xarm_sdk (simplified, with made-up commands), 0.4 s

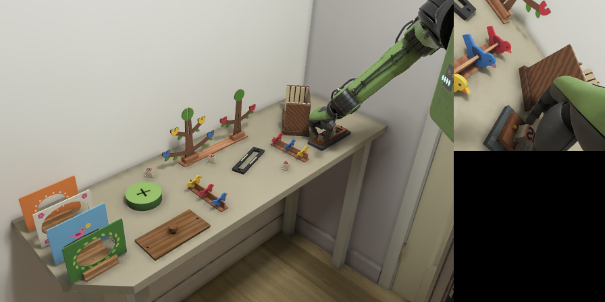R 151 -648 38, -25 -23 -94, 66 -75 0, 17, tips 15 25 124, 16 69 125, 6 44 72, -10 40 65. Base. Camera 538 674 818, -4 -84 -54, -100 3 2
arm.set_servo_cartesian([150.9, -648.3, 38.1, 179.8, 19.8, 41.1])
arm.set_gripper_position(146)
arm.move_thumb(14.9, 24.9, 124.1)
arm.move_index(15.6, 69.2, 125.4)
arm.move_middle(6.0, 43.7, 71.8)
arm.move_ring(-9.9, 39.8, 64.5)
base.move(0.0, 0.0, 0.0)

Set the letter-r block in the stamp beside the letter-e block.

arm.set_servo_cartesian([153.4, -647.4, 59.9, 179.6, 19.6, 41.4])
arm.set_gripper_position(149)
arm.move_thumb(15.0, 24.1, 124.1)
arm.move_index(14.6, 68.9, 125.4)
arm.move_middle(6.1, 43.8, 73.5)
arm.move_ring(-10.0, 39.9, 65.7)
base.move(0.1, 0.0, 0.0)
